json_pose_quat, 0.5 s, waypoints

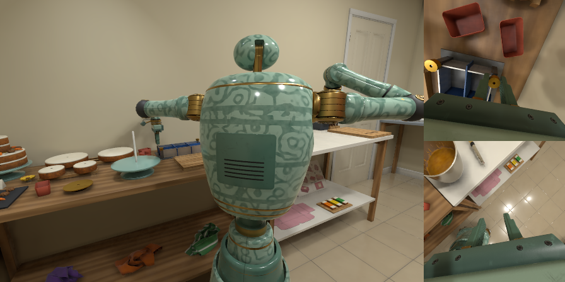R 409 -294 1110, 40 2 -91, 25 -96 9, 40. L 370 687 931, -1 0 -100, 70 71 -1, 23. Base. Camera -697 -114 1222, 91 35 -22, 35 -93 -3
{"right": {"position": [0.409, -0.294, 1.110], "rotation": [0.020, 0.970, 0.132, 0.206], "gripper": 0.040}, "left": {"position": [0.370, 0.687, 0.931], "rotation": [0.005, -0.378, -0.926, 0.001], "gripper": 0.023}, "base": [0.000, 0.000, 0.000]}

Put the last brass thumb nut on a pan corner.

{"right": {"position": [0.409, -0.293, 1.110]}, "left": {"position": [0.367, 0.686, 0.929], "rotation": [0.007, -0.377, -0.926, 0.002], "gripper": 0.000}}
